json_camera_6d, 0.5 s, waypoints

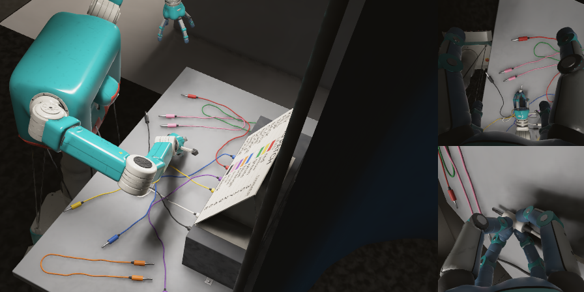R -158 -8 1984, 11 -3 99, -88 46 11, 8, tips 0 -6 119, 17 0 123, 0 15 123, -5 0 118. L -164 -438 1992, 3 68 73, 82 -44 37, 126, tips 0 73 123, 73 0 123, 0 -73 123, -72 0 123. Base. Camera 1513, 13 -66 -74
{"right": {"position": [-0.158, -0.008, 1.984], "rotation": [0.459, 0.888, -0.020, -0.882, 0.458, 0.112], "gripper": 0.008, "thumb": [0.000, -0.006, 0.119], "index": [0.017, 0.000, 0.123], "middle": [0.000, 0.015, 0.123], "ring": [-0.005, 0.000, 0.118]}, "left": {"position": [-0.164, -0.438, 1.992], "rotation": [-0.574, -0.587, 0.570, 0.818, -0.438, 0.373], "gripper": 0.126, "thumb": [0.000, 0.073, 0.123], "index": [0.073, 0.000, 0.123], "middle": [0.000, -0.073, 0.123], "ring": [-0.072, 0.000, 0.123]}, "base": [0.000, 0.000, 0.000]}

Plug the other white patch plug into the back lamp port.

{"right": {"position": [-0.148, -0.033, 1.947], "rotation": [0.459, 0.888, -0.020, -0.882, 0.458, 0.112], "gripper": 0.000, "thumb": [0.000, 0.002, 0.114], "index": [-0.010, 0.000, 0.107], "middle": [0.000, -0.010, 0.107], "ring": [0.008, 0.000, 0.109]}, "left": {"position": [-0.164, -0.438, 1.992], "rotation": [-0.575, -0.584, 0.574, 0.818, -0.440, 0.371], "gripper": 0.126, "thumb": [0.000, 0.072, 0.123], "index": [0.073, 0.000, 0.123], "middle": [0.000, -0.073, 0.123], "ring": [-0.073, 0.000, 0.123]}, "base": [0.000, 0.000, 0.001]}
